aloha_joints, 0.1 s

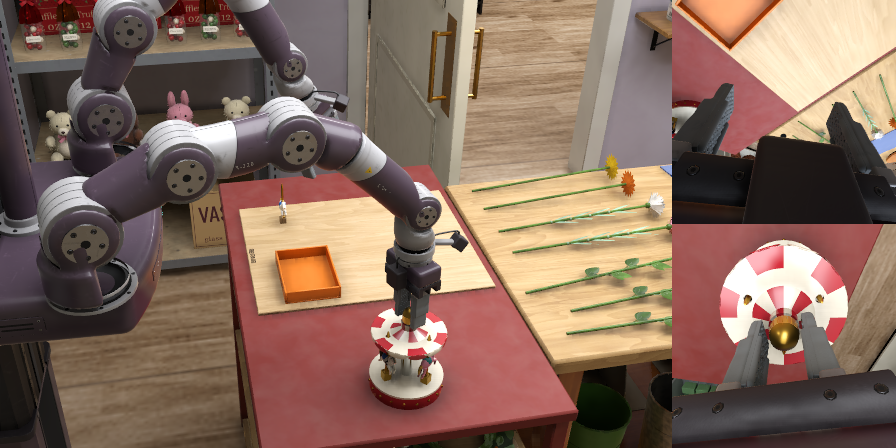R joints -13 64 9 62 0 44 168, 571 -75 168, 1 0 -100, 42 -91 0, 34. L joints 13 22 13 115 1 10 120, 469 281 304, 32 7 -95, 68 68 28, 94. Torso joints 936. Base. Camera 253 -1186 1093, 14 83 -54, 99 -16 1
[0.223, 0.389, 0.231, 2.008, 0.017, 0.181, 2.088, 1.00, -0.219, 1.122, 0.155, 1.086, -0.003, 0.771, 2.931, 0.36, 0.936, 0.000, 0.000, 0.000]

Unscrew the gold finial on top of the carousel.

[0.223, 0.389, 0.231, 2.007, 0.017, 0.181, 2.088, 1.00, -0.221, 1.125, 0.152, 1.082, -0.004, 0.775, 2.924, 0.00, 0.936, 0.000, 0.000, 0.000]
